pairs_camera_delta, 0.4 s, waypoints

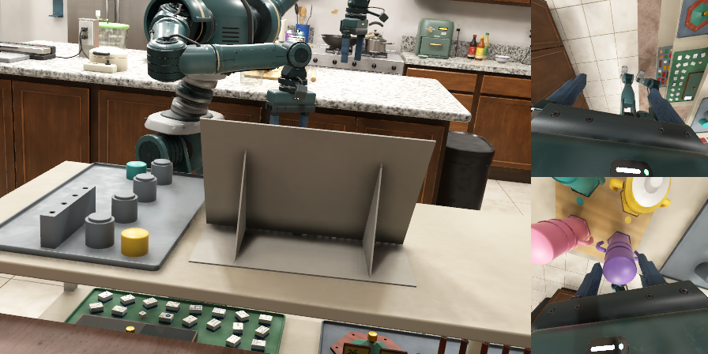R 53 -90 1489, -8 95 29, -91 5 -42, 63. L 272 -377 1934, -8 95 29, -47 22 -86, 110. Base. Camera 494, 8 -95 -29

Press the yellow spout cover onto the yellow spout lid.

R: position x=+2 y=-27 z=-8 rotation rx=+0.2 ry=+0.0 rz=+0.2 | L: position x=+0 y=+0 z=+0 | base forward=+0 left=+0 turn_left=+0.0
